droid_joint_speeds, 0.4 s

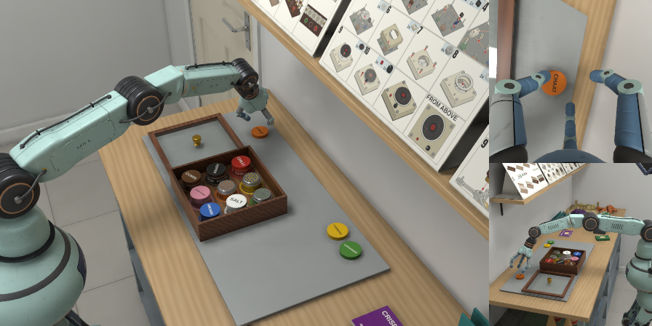R joints -18 70 33 17 46 23, 762 303 946, 36 36 -86, 92 -30 26, 69, tips 0 -43 147, 37 21 146, -37 21 146. Torso joints 318. Base. Camera 123 -1206 2052, 28 73 -62, 92 -39 -5

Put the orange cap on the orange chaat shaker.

[-0.01, 0.31, -0.34, -0.03, 0.04, 0.03, 0.50, 0.000, 0.000, 0.000, 0.000, 0.000, 0.000, 0.000, 0.000, 0.000, 0.000, 0.000, 0.000, 0.000]
